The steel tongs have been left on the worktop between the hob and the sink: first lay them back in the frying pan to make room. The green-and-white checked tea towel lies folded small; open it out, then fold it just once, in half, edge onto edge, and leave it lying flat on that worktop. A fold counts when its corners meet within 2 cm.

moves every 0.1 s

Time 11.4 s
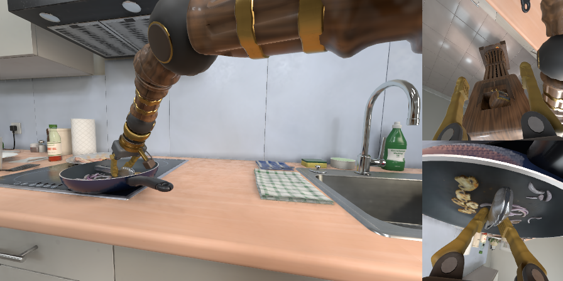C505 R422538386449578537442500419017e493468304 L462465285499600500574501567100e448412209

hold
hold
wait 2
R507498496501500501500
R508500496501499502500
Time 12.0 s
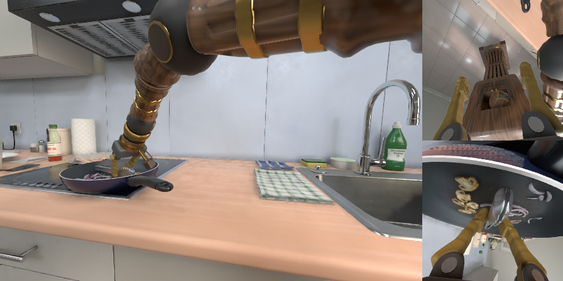C505 R422538386449577537442500419017e493468304 L462465285499600500574501567100e448412209

R508502496
R508503496501500502500
R507504496
R507505496
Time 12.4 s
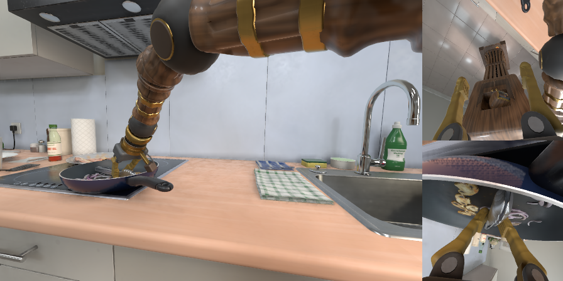C505 R422540386447576537442500418017e494467305 L462465285499600500574501567100e448412208

R506505496
R506504497
R506503497
R507503497
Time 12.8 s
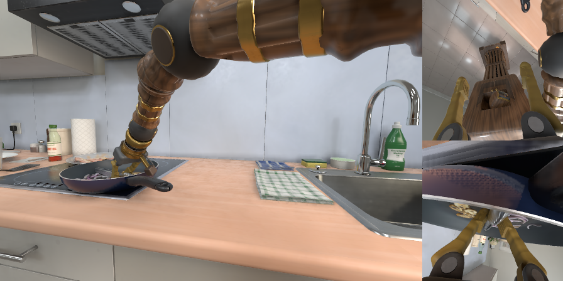C505 R422543386447576538442500418016e494469305 L462465285499600500574501567100e448413209

R507502496
R507497496 L501500498
hold
hold
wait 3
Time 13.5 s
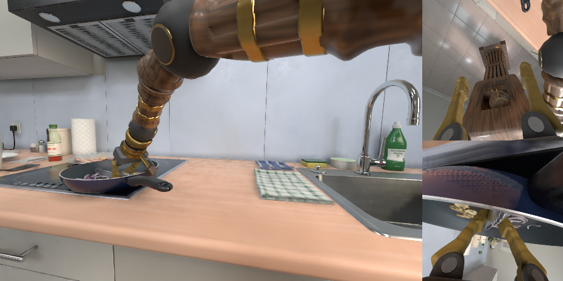C505 R422543386447576538442500418016e494469305 L462465285499600500574501567100e448412208

R506497497500500501540
R506497497500500501540
R507498497500500501540
R507499496500500500540
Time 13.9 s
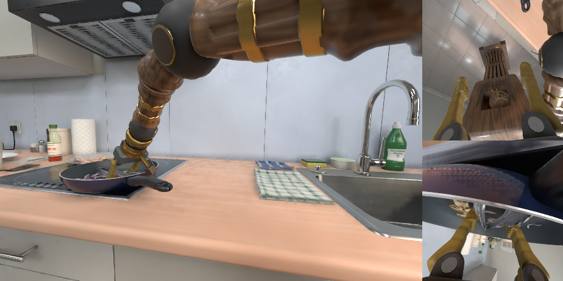C505 R422542386447576537442500418057e494469306 L462465285499600500574501567100e448412208

R507499496500500500538
hold
hold
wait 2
R506496496
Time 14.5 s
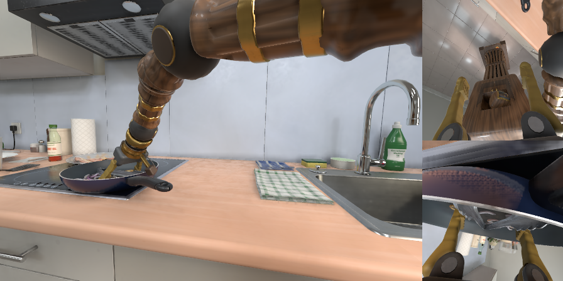C505 R422543386447577537443500418095e494469305 L462465285499600500574501567100e448412208

R506495497
R506494497
R506492496
R507490496
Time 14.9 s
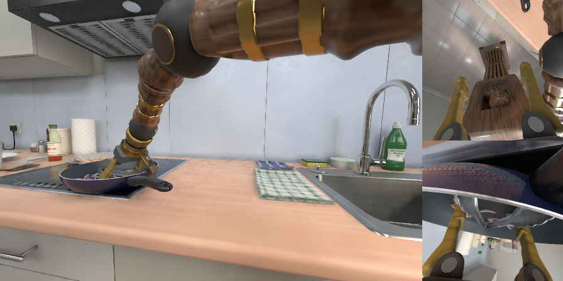C505 R422541386447577537443500418095e494468305 L462465285499600500574501567100e448412208

R507484495
R509476494
R510468493
R511460493
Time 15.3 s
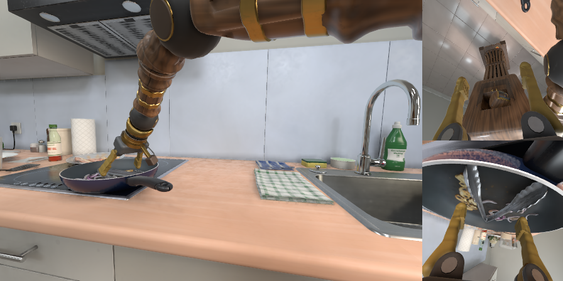C505 R424533385447576537443500418095e494462304 L462465285499600500574501567100e448412208

R511458493
R511459493
R510466493
R508475494
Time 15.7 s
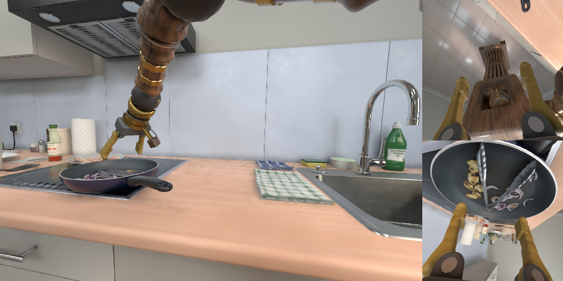C505 R426521384447576537443500418095e496452300 L462465285499600500574501567100e448412208

R506484496
hold
hold
hold
